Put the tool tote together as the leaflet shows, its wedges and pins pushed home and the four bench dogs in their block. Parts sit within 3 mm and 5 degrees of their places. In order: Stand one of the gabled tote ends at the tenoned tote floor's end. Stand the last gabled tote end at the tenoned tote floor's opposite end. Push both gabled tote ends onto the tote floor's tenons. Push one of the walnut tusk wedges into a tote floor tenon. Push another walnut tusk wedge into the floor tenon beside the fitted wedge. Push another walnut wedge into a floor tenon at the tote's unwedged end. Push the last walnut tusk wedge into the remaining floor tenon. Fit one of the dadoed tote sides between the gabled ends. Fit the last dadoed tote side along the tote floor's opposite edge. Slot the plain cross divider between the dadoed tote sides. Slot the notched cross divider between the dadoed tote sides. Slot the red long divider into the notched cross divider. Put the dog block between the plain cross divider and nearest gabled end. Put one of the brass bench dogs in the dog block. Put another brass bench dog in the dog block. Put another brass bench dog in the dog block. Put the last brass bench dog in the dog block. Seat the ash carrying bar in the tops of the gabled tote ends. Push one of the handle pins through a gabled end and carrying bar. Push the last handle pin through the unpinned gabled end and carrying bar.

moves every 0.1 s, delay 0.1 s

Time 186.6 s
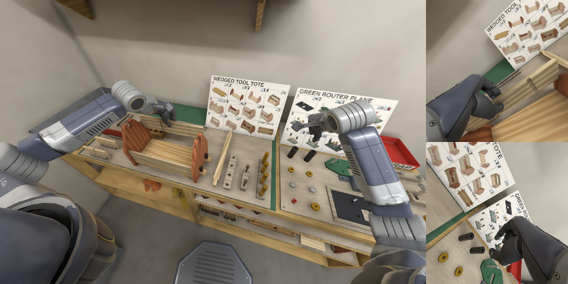C549 R600605348535594503511493599011t515529624i515566625m507543574r490540566l479539559e611601264 L452608370501600506472506404005t515463624i524444625m506443625r490458556l478458551e387572289 E509549

L500510495506500498500t501482493m500508496r500499500
L499504497503500499500
hold
hold
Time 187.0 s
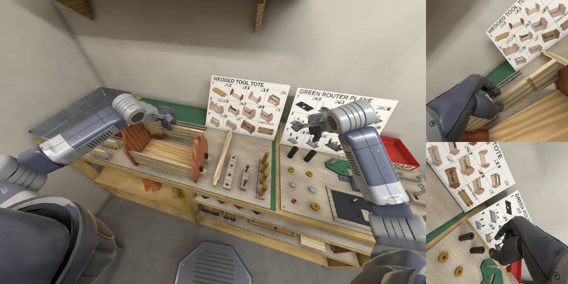C549 R600605348535594503511493599011t515529624i515566625m507543574r490540566l479539559e611601264 L452612369503599514472514405005t515463624i524443625m506443625r490457556l478458551e385576284 E509549

hold
L500510499
L500522499
L500526499499500500500
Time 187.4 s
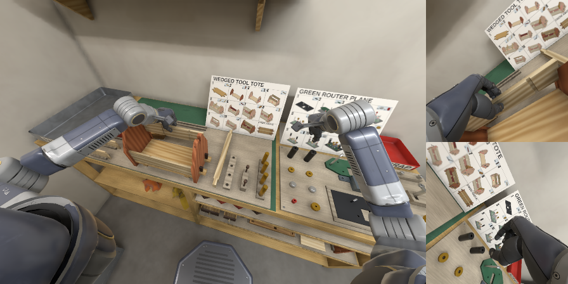C549 R600605348535594503511493599011t515529624i515566625m507543574r490540566l479539559e611601264 L452616369503599513472514405005t515463624i524443625m507443625r490457556l478458551e385578284 E509549

L500525499e503511499
L500525499499500500500e503510499
L500524499e503512498
L500517499
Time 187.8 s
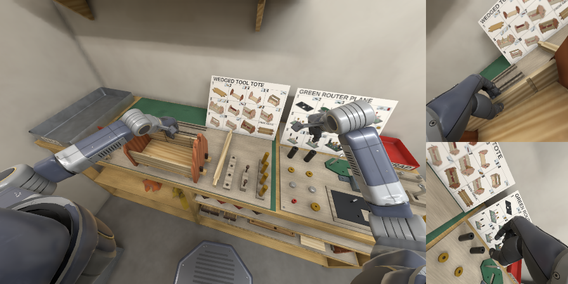C549 R600605348535594503511493599011t515529624i515566625m507543574r490540566l479539559e611601264 L452628369503599512472512405005t515463624i524443625m507443625r490457556l478458551e386583283 E509549

L500508499
hold
L500500499
hold
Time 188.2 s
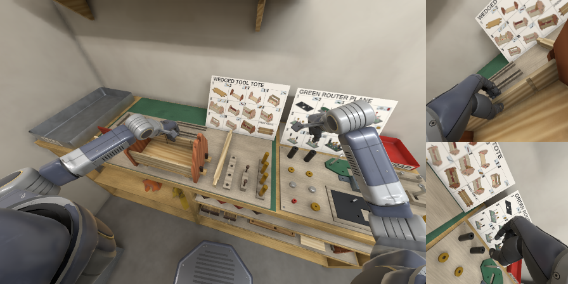C549 R600605348535594503511493599011t515529624i515566625m507543574r490540566l479539559e611601264 L452631369503599512472512405005t515463624i524443625m507443625r490457556l478458551e387586282 E509549

hold
Lt501486496i499506498m499506498
Lt500495499i500502499m500502499
Lt500501500i500499500m500499500
Lt500502500i500498500m500498500
Lt500503500i500497500m500497500
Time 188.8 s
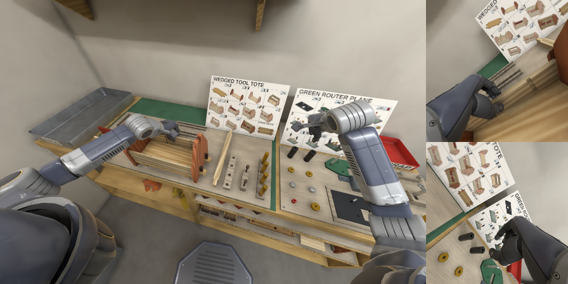C549 R600605348535594503511493599011t515529624i515566625m507543574r490540566l479539559e611601264 L452631369503599512472512405008t515465625i524442625m506442625r490457556l478458551e387586283 E509549

Lt500504500i500496500m500496500
Lt500508499i500492500m500493500r500502503l501502502
Lt500506499m500494500r500501503l501502505
Lt500504500r500502507l500501504
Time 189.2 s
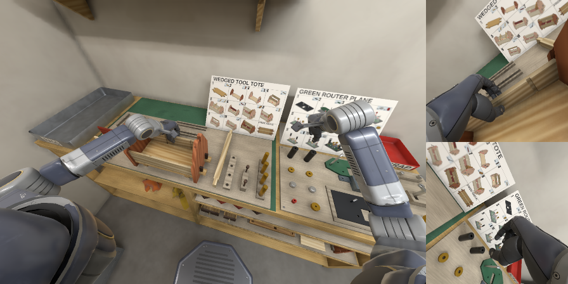C549 R600605348535594503511493599011t515529624i515566625m507543574r490540566l479539559e611601264 L452631369503599512472512405019t515471624i524436625m506436625r490458558l479460552e387586282 E509549

Lm500498500r500500504l500501503
L500497499r500500504
L500486499r500500502l500500502
L501473498r500500502l500500502
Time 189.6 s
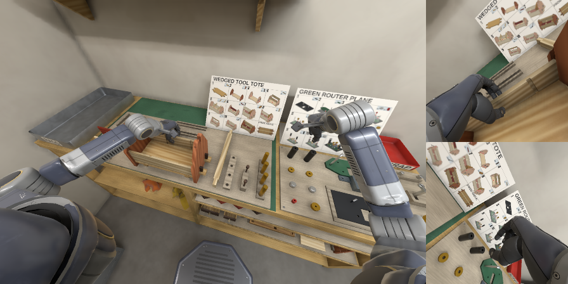C549 R600605348535594503511493599011t515529624i515566625m507543574r490540566l479539559e611601264 L452630369503599511472512405025t515473625i524433625m506434625r490459563l478461556e387586282 E509549

L504460495499500500500r500500502e497475509
L507451491r500501501l501500502
L509448487498500501500r500501501
L511448485r500501501e502468512
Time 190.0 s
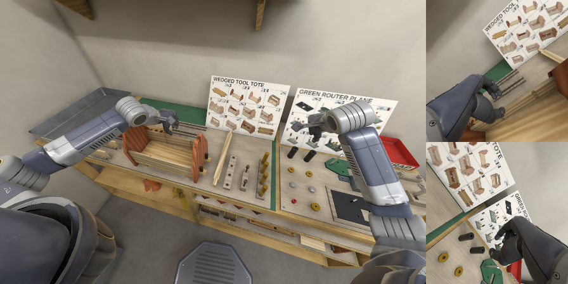C549 R600605348535594503511493599011t515529624i515566625m507543574r490540566l479539559e611601264 L454612367503599511472511405025t515473625i524433625m506433625r490459565l479461559e386577285 E509549

L512449485498500501500e502466511
L511452486e504469511
L508462488498500500500e505478508
L506474491e505482506
